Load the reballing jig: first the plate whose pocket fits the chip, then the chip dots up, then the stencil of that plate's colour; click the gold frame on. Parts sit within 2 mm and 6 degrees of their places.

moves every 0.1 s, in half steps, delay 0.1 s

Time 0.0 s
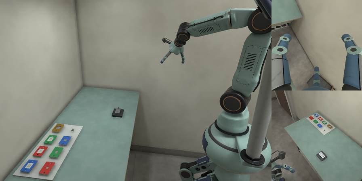C527 R568576533497573569582463543142t500418647i571541647m429541647e631507434

hold
B504501500
B513502500
B525504500
B537507499
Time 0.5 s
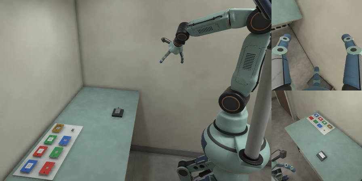C527 R565576533496573569582463543142t500418647i571541647m429541647e628507434

B548509499
B555509499
B560510499
B562511499
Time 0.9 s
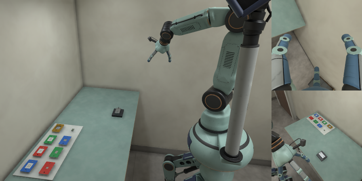C527 R543576536497573569583463543142t500418647i571541647m429541647e609507436

B562511500
B557510500
B551509499
B543507499
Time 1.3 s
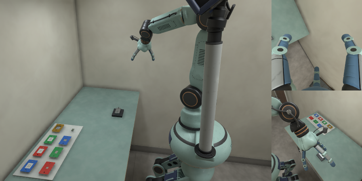C527 R516576540497573569582463543142t500418647i571541647m429541647e581507440

B532506500
B520504500
hold
hold
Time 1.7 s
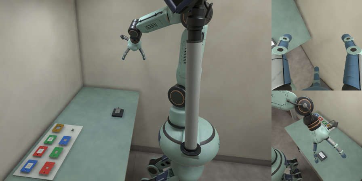C527 R503576541497573569583463543142t500418647i571541647m429541647e566507442

hold
hold
hold
hold
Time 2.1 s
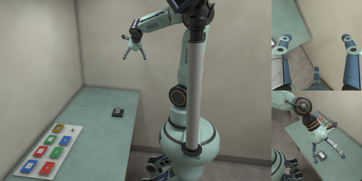C527 R504576541497573569583463543142t500418647i571541647m429541647e566507442

hold
R500498500
R500488500e500490500
R498472500e500472500
